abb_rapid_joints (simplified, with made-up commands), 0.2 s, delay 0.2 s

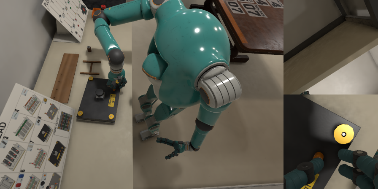R joints 70 38 -69 126 -114 96 89, 304 -56 835, 2 0 -100, -99 -16 -2, 19, tips 0 -18 145, 12 18 146, -12 18 146. L joints -11 4 36 24 -42 104 -107, 101 323 609, 97 -19 14, 7 81 58, 126, tips 0 75 145, 12 -74 147, -12 -74 147. Torso joints 469. Base. Camera 380 392 1544, -24 -44 -86, -95 30 12
T_ROB_R: MoveAbsJ [69.7,38.2,-69.2,125.6,-113.7,96.2,88.7], v10, fine, tool0;
T_ROB_R: g_MoveTo 18.9;
T_ROB_R: Set_thumb [0.0,-18.1,144.8];
T_ROB_R: Set_index [11.5,17.9,146.4];
T_ROB_R: Set_middle [-11.5,17.9,146.1];
T_ROB_L: MoveAbsJ [-11.2,4.5,35.8,24.5,-41.8,103.7,-107.3], v10, fine, tool0;
T_ROB_L: g_MoveTo 126.1;
T_ROB_L: Set_thumb [0.0,75.1,145.4];
T_ROB_L: Set_index [11.5,-74.1,146.5];
T_ROB_L: Set_middle [-11.5,-74.1,146.5];
Set_torso [469.4];
Set_base [0.0,0.0,0.0];

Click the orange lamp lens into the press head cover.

T_ROB_R: MoveAbsJ [70.7,38.1,-68.1,123.6,-111.5,96.3,87.0], v60, fine, tool0;
T_ROB_R: g_MoveTo 24.9;
T_ROB_R: Set_thumb [0.0,-22.5,147.2];
T_ROB_R: Set_index [11.5,17.6,146.4];
T_ROB_R: Set_middle [-11.5,17.4,146.1];
T_ROB_L: MoveAbsJ [-11.3,4.4,35.8,24.9,-41.8,103.6,-107.2], v10, fine, tool0;
Set_base [0.1,0.0,0.0];
